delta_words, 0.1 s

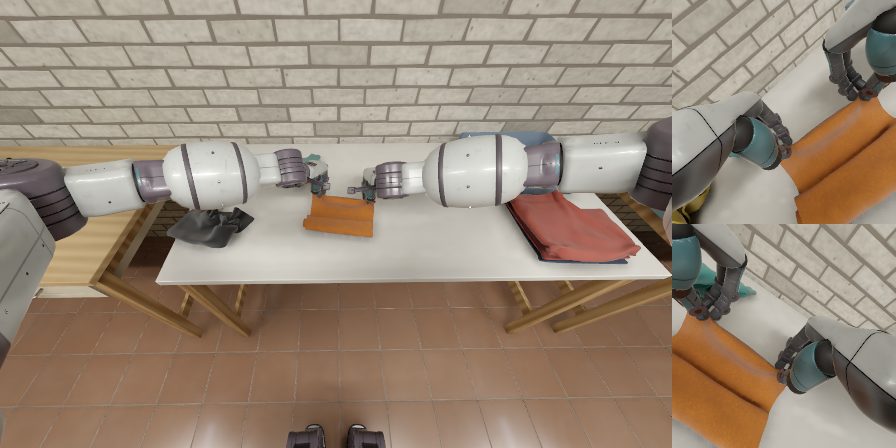R 114 603 585, -1 99 12, -1 -12 99, 0, tips 22 52 151, 32 69 154, 6 68 153. L -58 596 607, 3 99 11, -28 11 -95, 0, tips 23 -53 151, 32 -69 154, 6 -66 152. Base. Head 0 52. Camera 1484, 0 79 62, 100 0 0

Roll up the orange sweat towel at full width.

R left 1 near 4 tipaway 0 open 1t503527488i497482492m500493497 L near 3 tipaway 0t502476489i497521491m501505497 B500500500 E500500
